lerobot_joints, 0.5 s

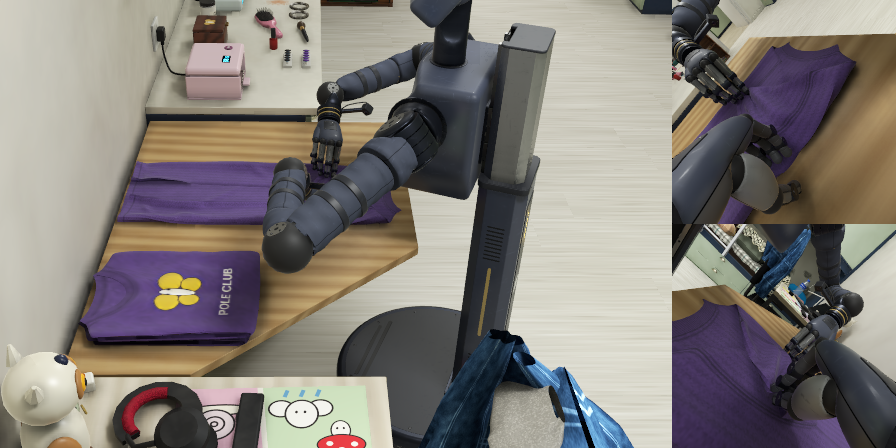R joints 47 56 -70 114 122 -55 -83, 341 -78 757, -8 43 -90, -38 82 43, 0, tips 14 40 125, 21 50 126, 4 50 125, -12 47 122, -28 49 109. L joints 52 64 -78 136 78 -51 -25, 305 122 737, 1 -1 -100, 0 100 -1, 30, tips 15 -25 124, 21 -69 125, 4 -69 125, -12 -70 121, -27 -72 110. Torso joints 558. Base. Camera -302 1616 1859, 28 -77 -57, -93 -36 2
{"right_j1.pos": 47.4, "right_j2.pos": 55.6, "right_j3.pos": -70.1, "right_j4.pos": 114.4, "right_j5.pos": 122.4, "right_j6.pos": -55.3, "right_j7.pos": -83.0, "right_grip.pos": 0, "right_thumb_x.pos": 14.3, "right_thumb_y.pos": 40.5, "right_thumb_z.pos": 124.9, "right_index_x.pos": 21.4, "right_index_y.pos": 50.2, "right_index_z.pos": 125.6, "right_middle_x.pos": 3.9, "right_middle_y.pos": 50.2, "right_middle_z.pos": 125.1, "right_ring_x.pos": -12.5, "right_ring_y.pos": 46.7, "right_ring_z.pos": 121.9, "right_little_x.pos": -27.9, "right_little_y.pos": 49.4, "right_little_z.pos": 109.4, "left_j1.pos": 52.1, "left_j2.pos": 64.3, "left_j3.pos": -77.9, "left_j4.pos": 135.6, "left_j5.pos": 77.5, "left_j6.pos": -50.7, "left_j7.pos": -25.2, "left_grip.pos": 31, "left_thumb_x.pos": 15.3, "left_thumb_y.pos": -24.7, "left_thumb_z.pos": 124.3, "left_index_x.pos": 21.2, "left_index_y.pos": -69.3, "left_index_z.pos": 125.1, "left_middle_x.pos": 3.9, "left_middle_y.pos": -69.3, "left_middle_z.pos": 125.4, "left_ring_x.pos": -12.0, "left_ring_y.pos": -69.7, "left_ring_z.pos": 121.2, "left_little_x.pos": -27.3, "left_little_y.pos": -71.6, "left_little_z.pos": 109.6, "t1.pos": 557.9, "forward.pos": 0.0, "left.pos": 0.0, "turn_left.pos": 0.0}

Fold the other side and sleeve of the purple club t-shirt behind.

{"right_j1.pos": 45.7, "right_j2.pos": 55.6, "right_j3.pos": -68.6, "right_j4.pos": 112.4, "right_j5.pos": 126.2, "right_j6.pos": -57.6, "right_j7.pos": -87.7, "right_grip.pos": 0, "right_thumb_x.pos": 20.3, "right_thumb_y.pos": 78.9, "right_thumb_z.pos": 103.5, "right_index_x.pos": 18.6, "right_index_y.pos": 28.6, "right_index_z.pos": 115.3, "right_middle_x.pos": 4.9, "right_middle_y.pos": 41.3, "right_middle_z.pos": 120.4, "right_ring_x.pos": -12.5, "right_ring_y.pos": 46.7, "right_ring_z.pos": 121.9, "right_little_x.pos": -27.8, "right_little_y.pos": 50.2, "right_little_z.pos": 109.4, "left_j1.pos": 51.9, "left_j2.pos": 63.9, "left_j3.pos": -78.2, "left_j4.pos": 135.1, "left_j5.pos": 77.1, "left_j6.pos": -51.1, "left_j7.pos": -25.1, "left_grip.pos": 34, "left_thumb_x.pos": 14.8, "left_thumb_y.pos": -23.8, "left_thumb_z.pos": 124.4, "left_index_x.pos": 21.2, "left_index_y.pos": -70.3, "left_index_z.pos": 125.1, "left_middle_x.pos": 3.8, "left_middle_y.pos": -75.4, "left_middle_z.pos": 127.3, "left_ring_x.pos": -12.0, "left_ring_y.pos": -69.7, "left_ring_z.pos": 121.2, "left_little_x.pos": -27.3, "left_little_y.pos": -71.8, "left_little_z.pos": 109.6, "t1.pos": 557.5, "forward.pos": 0.0, "left.pos": 0.0, "turn_left.pos": 0.0}
